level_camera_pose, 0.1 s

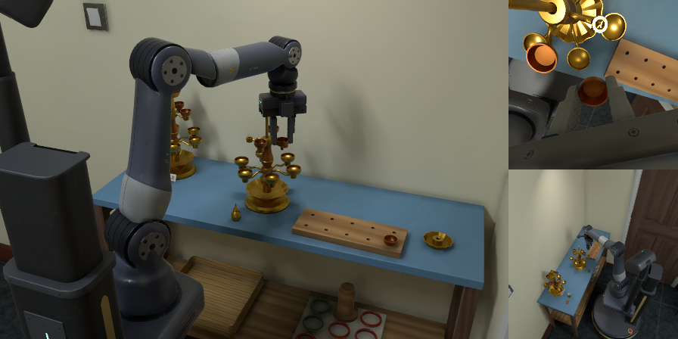R 65 536 1207, 0 100 0, 97 0 23, 31. Base. Camera 774, -1 46 89, 100 1 0
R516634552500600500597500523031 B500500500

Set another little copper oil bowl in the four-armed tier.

R508625556500600500593500536000
